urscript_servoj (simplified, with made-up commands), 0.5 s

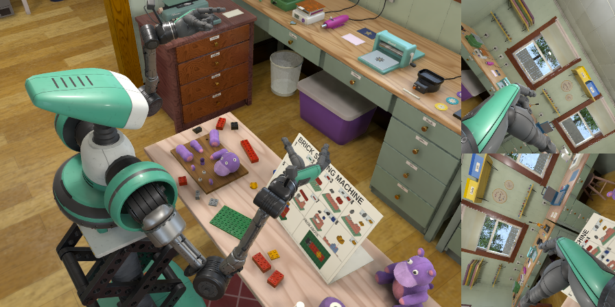R joints 22 37 43 123 75 -74 94, 454 -365 465, 59 79 13, 79 -55 -27, 96, tips 15 -12 123, 21 106 124, 4 106 125, -13 107 122, -28 104 102. L joints 72 19 -12 123 26 -81 113, 502 132 623, 57 -81 14, -82 -58 -3, 72, tips 15 12 123, 15 -106 124, 6 -44 74, -10 -40 67, -21 -39 60. Torso joints 240. Base. Camera -203 -948 1254, 41 59 -69, 81 -58 -1
right: servoj([0.3919, 0.6484, 0.7571, 2.1530, 1.3111, -1.2965, 1.6391])
right: rq_move(0)
right: set_thumb([0.015, -0.012, 0.123])
right: set_index([0.021, 0.106, 0.124])
right: set_middle([0.004, 0.106, 0.125])
right: set_ring([-0.013, 0.107, 0.122])
right: set_little([-0.028, 0.104, 0.102])
left: servoj([1.2540, 0.3363, -0.2038, 2.1421, 0.4577, -1.4063, 1.9718])
left: rq_move(64)
left: set_thumb([0.015, 0.012, 0.123])
left: set_index([0.015, -0.106, 0.124])
left: set_middle([0.006, -0.044, 0.074])
left: set_ring([-0.010, -0.040, 0.067])
left: set_little([-0.021, -0.039, 0.060])
set_torso([0.240])
set_base([0.000, 0.000, 0.0000])

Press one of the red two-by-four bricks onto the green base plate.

right: servoj([0.3892, 0.6456, 0.7596, 2.1542, 1.3115, -1.2970, 1.6368])
left: servoj([1.1351, 0.4238, -0.0938, 2.1114, 0.7494, -1.3689, 1.7248])
left: rq_move(137)
left: set_thumb([0.015, -0.006, 0.125])
left: set_index([0.015, -0.085, 0.126])
left: set_ring([-0.010, -0.040, 0.066])
